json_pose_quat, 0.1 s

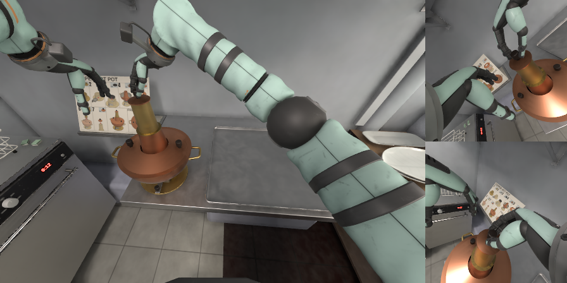R 524 206 1231, -26 41 -87, 84 54 0, 15, tips 12 25 105, 20 52 106, 5 53 106. L 471 289 1230, 0 0 -100, -100 -4 0, 75, tips 13 5 105, 21 -82 105, 5 -83 105. Base. Head 0 37. Camera 130 3 1407, 74 0 -67, 0 -100 0
{"right": {"position": [0.524, 0.206, 1.231], "rotation": [0.220, -0.464, -0.849, -0.122], "gripper": 0.015, "thumb": [0.012, 0.025, 0.105], "index": [0.020, 0.052, 0.106], "middle": [0.005, 0.053, 0.106]}, "left": {"position": [0.471, 0.289, 1.230], "rotation": [0.000, -0.722, 0.692, -0.001], "gripper": 0.075, "thumb": [0.013, 0.005, 0.105], "index": [0.021, -0.082, 0.105], "middle": [0.005, -0.083, 0.105]}, "base": [0.000, 0.000, 0.000], "head": [0.002, 0.641]}

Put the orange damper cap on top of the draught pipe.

{"right": {"position": [0.524, 0.206, 1.233], "gripper": 0.017, "thumb": [0.012, 0.024, 0.105], "index": [0.020, 0.054, 0.106], "middle": [0.005, 0.054, 0.105]}, "left": {"position": [0.471, 0.288, 1.230], "rotation": [0.001, -0.722, 0.692, 0.000], "index": [0.020, -0.083, 0.105]}, "head": [0.000, 0.642]}
